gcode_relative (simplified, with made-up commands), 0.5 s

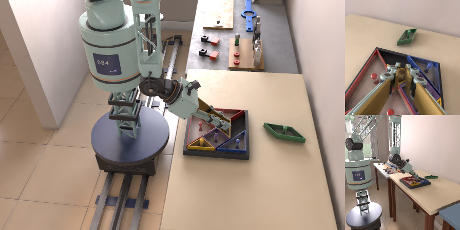R 465 568 69, -13 75 -64, 99 17 0, 14. Camera 1414 556 1015, -71 -14 -69, -16 99 -4

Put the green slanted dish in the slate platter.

G91 G1 X0.0 Y0.0 Z0.0 A0.0 B0.0 C0.0 S35.9
